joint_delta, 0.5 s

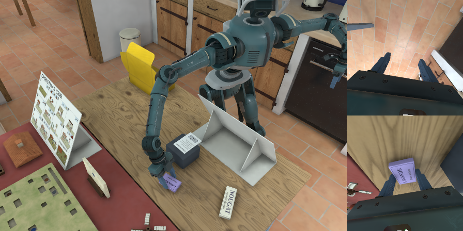R joints 101 86 -139 54 144 -53 -80, 359 -687 822, 39 17 -91, -41 91 0, 53. L joints 93 81 -91 121 89 -88 56, 376 354 962, 7 0 -100, -27 96 -2, 75. Torso joints 383. Base. Camera 900 -1002 1816, -61 38 -69, 52 85 0

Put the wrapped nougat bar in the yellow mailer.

R583623752732124360826490 L498500499500498502500500 T502 B500500500
